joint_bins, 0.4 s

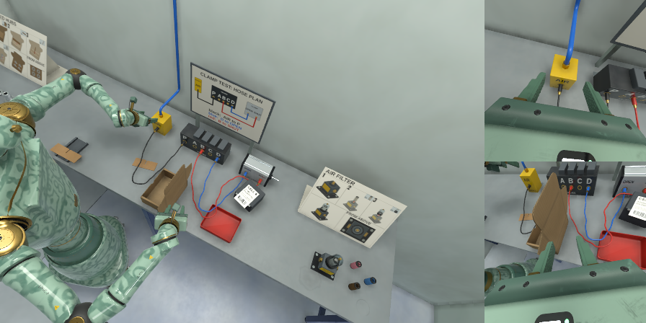R joints 76 61 -67 97 -85 64 -61, 541 -214 1099, 30 72 -62, 93 -37 2, 42. L joints 86 55 -91 119 74 -124 -32, 524 345 1048, 57 53 -63, 68 -73 0, 73. Torso joints 368. Base. Camera 500 -604 2064, 33 46 -83, 92 -35 17

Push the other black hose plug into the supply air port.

128 128 128 128 128 128 128 97 141 132 137 135 147 114 126 186 128 128 128 128
